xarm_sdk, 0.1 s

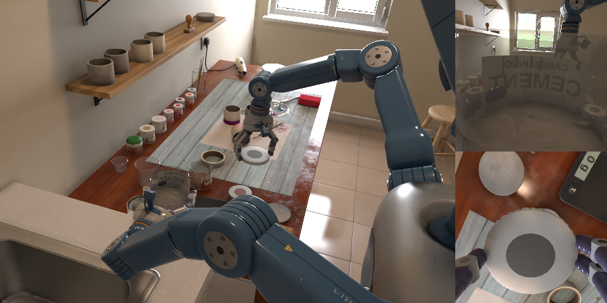R 505 -499 176, 1 0 -100, 84 54 0, 89, tips 0 -54 146, 12 51 147, -12 52 147. L 631 -168 229, 0 -100 0, -100 0 0, 66, tips 0 49 144, 12 -33 146, -12 -35 146. Camera 293 522 832, 24 -81 -53, -95 -32 5
right.set_servo_cartesian([504.8, -498.5, 175.8, 179.7, 0.3, 122.9])
right.set_gripper_position(598)
right.move_thumb(0.0, -54.5, 145.9)
right.move_index(11.5, 51.1, 146.8)
right.move_middle(-11.5, 51.6, 146.8)
left.set_servo_cartesian([630.5, -167.7, 229.0, -50.2, -89.8, 140.2])
left.set_gripper_position(446)
left.move_thumb(0.0, 49.2, 144.3)
left.move_index(11.5, -33.4, 145.9)
left.move_middle(-11.5, -34.5, 145.8)

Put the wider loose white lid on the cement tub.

right.set_servo_cartesian([527.7, -456.6, 207.4, 178.6, 0.3, 122.6])
right.set_gripper_position(497)
right.move_thumb(0.0, -29.8, 144.5)
right.move_index(11.5, 31.8, 146.1)
right.move_middle(-11.5, 31.2, 146.0)
left.set_servo_cartesian([630.2, -167.5, 229.5, -79.9, -89.8, 169.9])
left.set_gripper_position(341)
left.move_thumb(0.0, 24.3, 142.7)
left.move_index(11.5, -12.7, 141.5)
left.move_middle(-11.5, -13.1, 141.7)
